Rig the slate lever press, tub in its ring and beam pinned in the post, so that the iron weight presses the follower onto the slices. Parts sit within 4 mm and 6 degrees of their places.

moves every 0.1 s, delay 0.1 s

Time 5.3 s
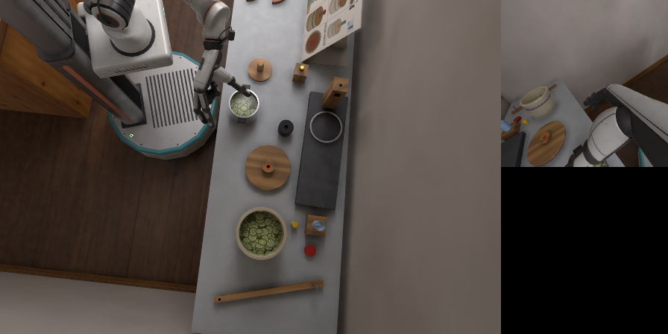C581 R484759346551565444423506437136t521484675i534648677m509649678r486557594l470556585e404644417

R502508552504500507500
R502509551504500508500
R505514532503500506500
R510520509
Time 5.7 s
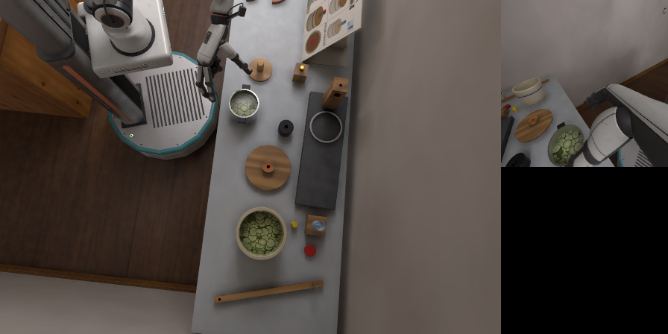C581 R484763368542573446421500438136t521484675i534648677m509649678r486557594l470556585e409644421

R513523492502499500500
R513522486
R508514489
R503504495
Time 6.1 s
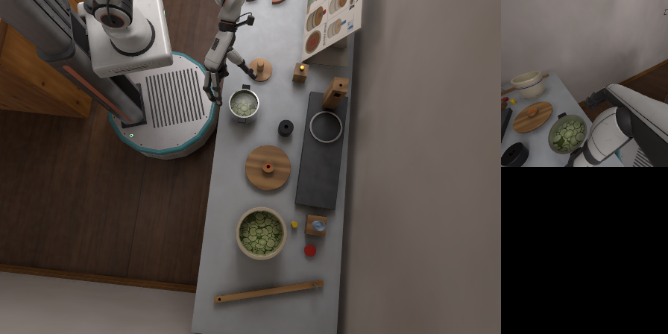C581 R489773365541574447422500438136t521484675i534648677m509649678r486557594l470556585e422648421

hold
hold
R500500499500500500500
hold
